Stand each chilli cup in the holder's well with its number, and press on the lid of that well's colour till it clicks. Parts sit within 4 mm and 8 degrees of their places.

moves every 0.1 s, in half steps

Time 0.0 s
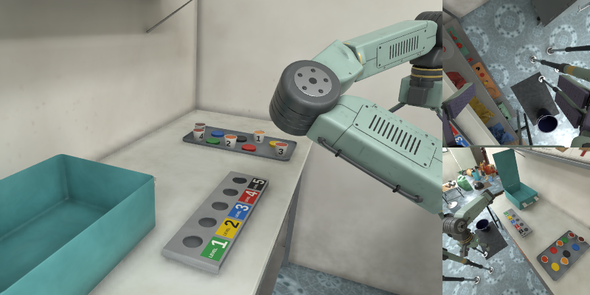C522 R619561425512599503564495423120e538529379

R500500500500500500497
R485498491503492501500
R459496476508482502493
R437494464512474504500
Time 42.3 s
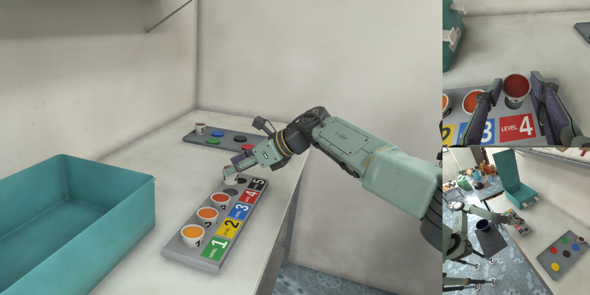C522 R517591439431561539549500587046e579548328

R503530486
hold
hold
hold
R500516500
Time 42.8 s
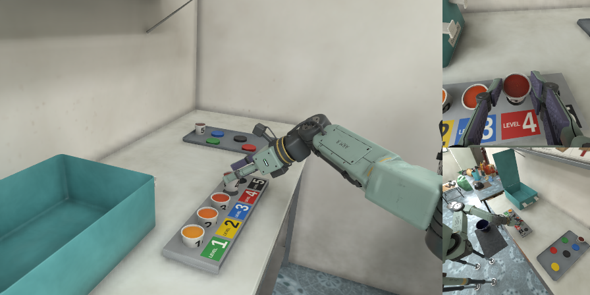C522 R517594438431561539549500587046e580551326

R500532500
R500536500
R500526500
R500514500
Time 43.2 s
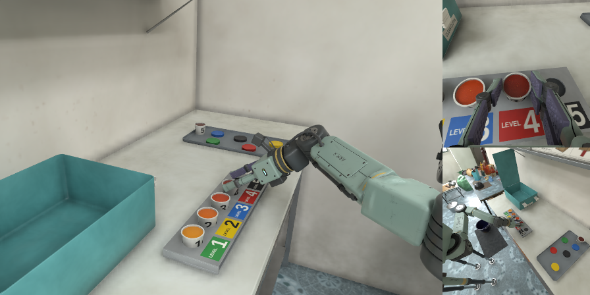C522 R517600438431561539549500587046e579556326

hold
hold
R500502500500500500511
hold
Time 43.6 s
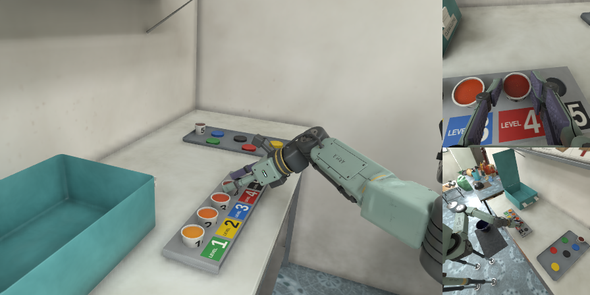C522 R517601438431561539549500587047e579557326

hold
hold
R500484500
R499458503e500460507
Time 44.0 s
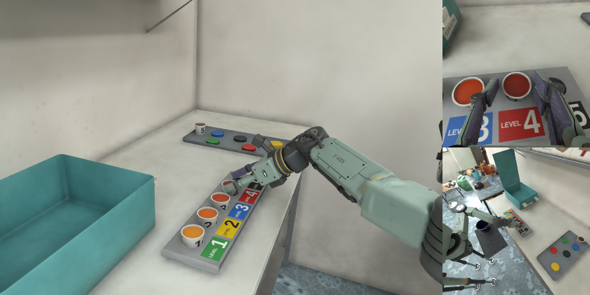C522 R517601438431561539549500587057e579556326

R494446525
R485454559500504500500
R480472585500508500500
R478488596500508500500e428488578
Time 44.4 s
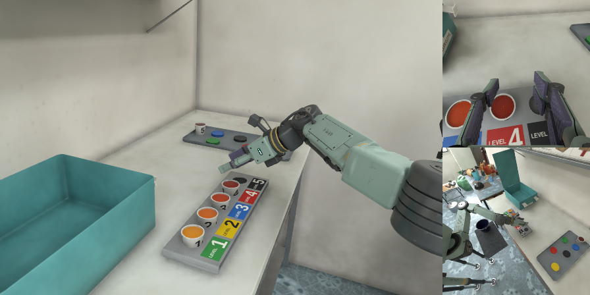C522 R514590450432561541551500586057e570549335

R479498598500508500500e433492585
R478500601501508502500e439500583
R477500602501508502500
R477500602500508500500
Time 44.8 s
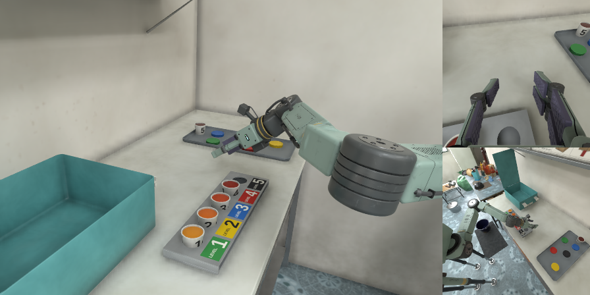C522 R510590469434561544556500583057e556548354

R478500601500508500500
R478500601501508502500
R478502601501508502500e470504585
R477502599501508502500e477504583
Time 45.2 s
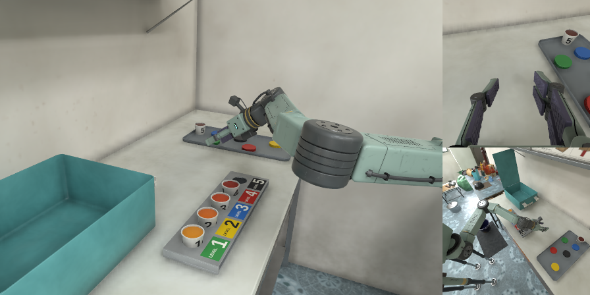C522 R504590494437561548561500579057e548549374

R477500599501508502500e481506587
R477500599501510502500e486508587
R476500598501510502500e491508584
R476502598500508500500
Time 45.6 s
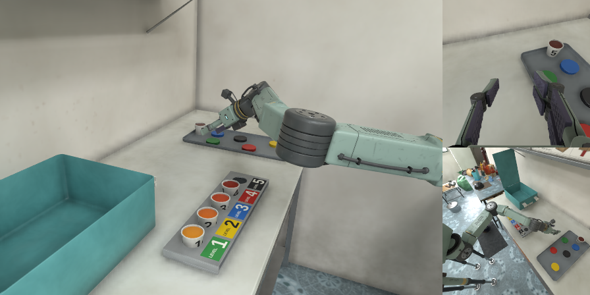C522 R499590516440561553566500575057e545550394

R477502599500508500500
R477500602503508501500
R477500599501508502503
R476500598501508502500
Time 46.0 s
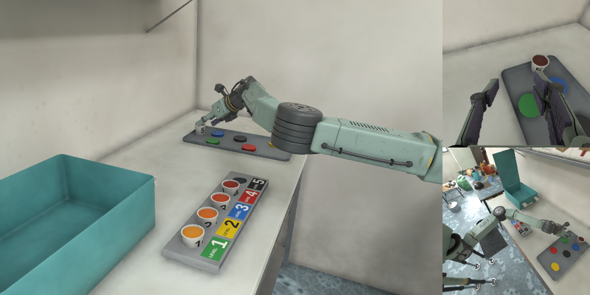C522 R494590538444561556570500571058e546553415

R476500598501508502500
R474502599501508502500
R480510585501506502500
R484522562501504502500
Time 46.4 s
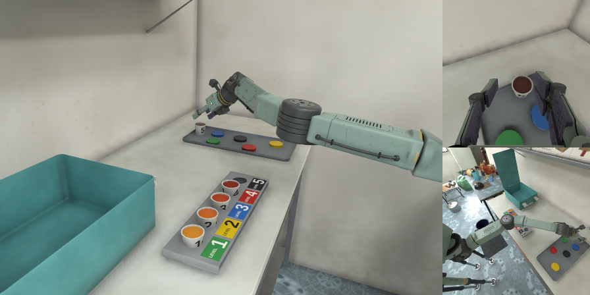C522 R490590559447561559574500567060e554556439

R489520535
R491512513501502502500
R496504500
R498502497501500502500
